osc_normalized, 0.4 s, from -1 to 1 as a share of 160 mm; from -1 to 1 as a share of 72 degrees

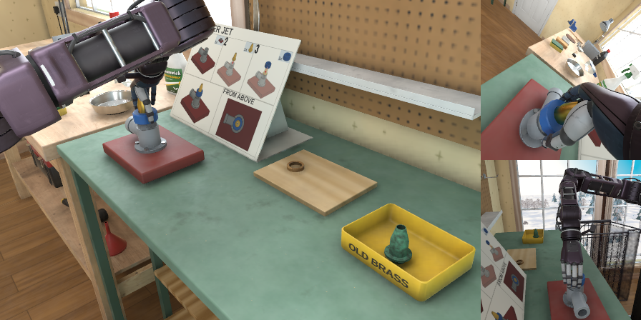R 536 10 120, 0 0 -100, 49 87 0, 64, tips 13 1 104, 18 77 105, 3 78 105, -11 78 102, -23 76 91. Base. Camera -213 -718 515, 75 47 -47, 50 -87 -7

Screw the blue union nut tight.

[0.003, 0.002, 0.000, -0.004, 0.000, 0.541, -0.59, 0.000, 0.000, 0.000, 0.000, 0.000, 0.000, 0.000, 0.000, 0.000, 0.000, 0.000, 0.000, 0.000, 0.000, 0.000, 0.000, 0.000, 0.000]
